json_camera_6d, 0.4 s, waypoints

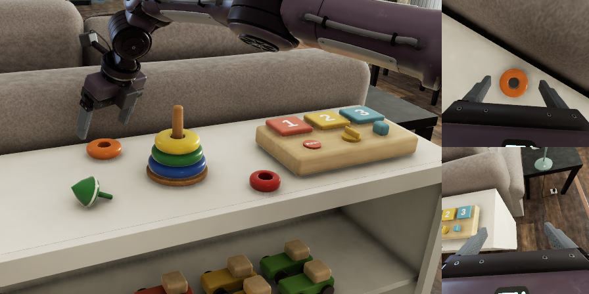R 660 -219 1061, -42 41 81, 88 -4 47, 110. L -229 -44 1016, -35 71 61, 63 -30 72, 92. Camera 462, 5 -91 -42
{"right": {"position": [0.660, -0.219, 1.061], "rotation": [-0.224, -0.911, 0.346, 0.880, -0.037, 0.473], "gripper": 0.110}, "left": {"position": [-0.229, -0.044, 1.016], "rotation": [-0.695, -0.632, 0.342, 0.627, -0.302, 0.718], "gripper": 0.092}}

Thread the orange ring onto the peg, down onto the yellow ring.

{"right": {"position": [0.660, -0.219, 1.061], "rotation": [-0.224, -0.912, 0.345, 0.880, -0.037, 0.473], "gripper": 0.110}, "left": {"position": [-0.229, -0.035, 1.020], "rotation": [-0.689, -0.639, 0.343, 0.633, -0.299, 0.714], "gripper": 0.092}}
